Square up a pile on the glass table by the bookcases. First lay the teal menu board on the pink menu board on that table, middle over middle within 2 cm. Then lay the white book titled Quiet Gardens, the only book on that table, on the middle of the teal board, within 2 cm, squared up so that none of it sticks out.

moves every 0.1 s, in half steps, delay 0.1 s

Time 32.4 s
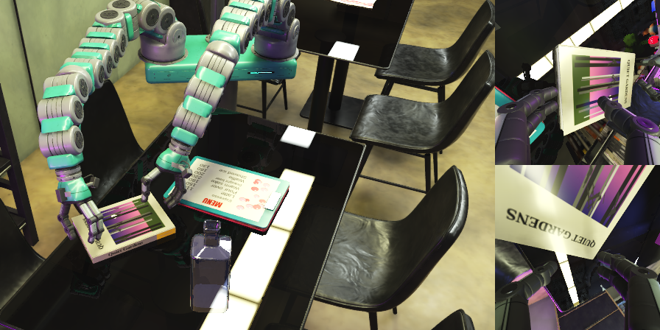C538 R416752492521588458584462462059t500461645i512538647m488537647e402689585 L458751528464586463423451460059t500539645i512463647m488463647e502667609

R515528505 L488528495
R528516508 L476516485
R535506509 L470504482
R530500505 L475498486
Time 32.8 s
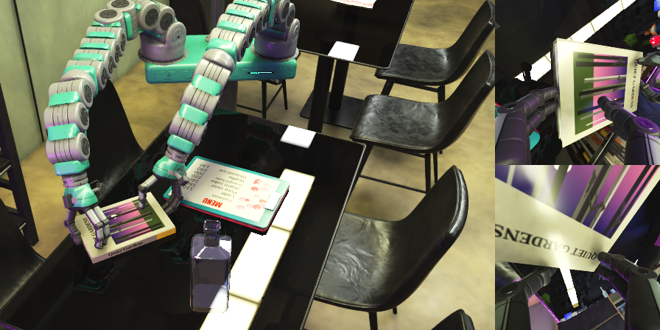C538 R419757493521588458585462463059t500461645i512538647m488537647e403691585 L456756526465586463423451459059t500539645i512463647m488463647e500673608

R527498505t500502500 L481498489
R523496504t500506500 L485496493i500507500m500507500
R517486504t500509500 L488486495i500511500m500510500
R515468505t500512500 L490470497i500514500m500514500
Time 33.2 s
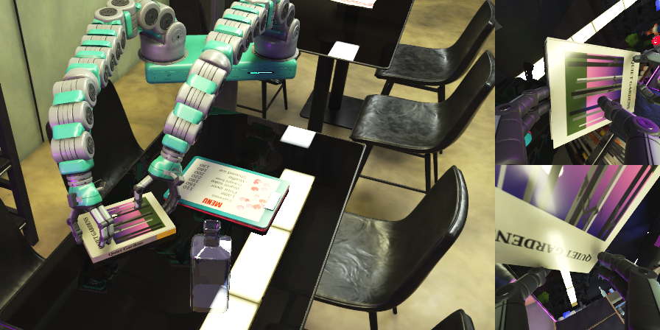C538 R422756493520588458586463464068t500452645i512537647m488537647e405689586 L454755525466587464423452458070t500539645i512452646m488452646e497675607

R512464502t500514500 L491464495i500518499m500517500
R512476502t500516500 Li500520499m500520500
Rt500517499 L491490495i500522499m500522500
Rt500518499 Li500524498m500524499
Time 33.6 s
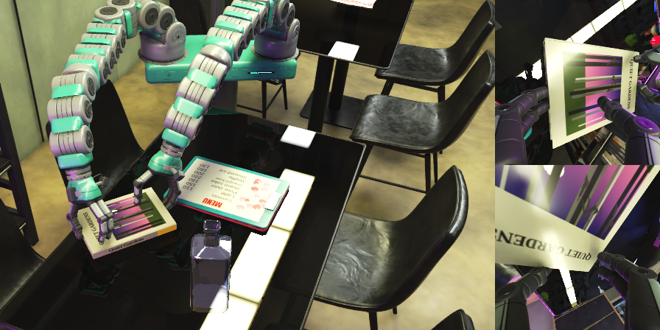C538 R422752493521588458585462464066t500454646i512537647m488537647e405687586 L454751525466587464423452458070t500539645i512451646m488451646e498672608

Rt500518498 Li500526498m500526498
Rt500518497 L488492495i500527497m500527497
Rt500519497 Li500527497m500527497
Rt500519497 Li500528496m500528496
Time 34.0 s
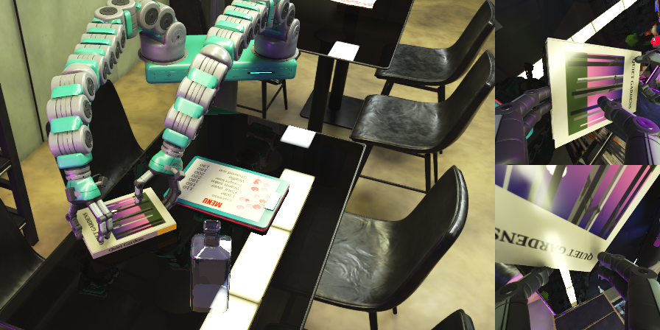C538 R421752493521588458586463464063t500457646i512537647m488537647e405687586 L454751525466587464423452458067t500539645i512455647m488455647e498672608

Rt500519497 Li500528496m500528496
Rt500519496 Li500528496m500528496
Rt500520496 Li500528495m500528495
R523492507503506497500t500520496 L488490495496502505500i500528495m500528495
R534484516503510497500t500520496 L501480498496508505500i500528495m500528495
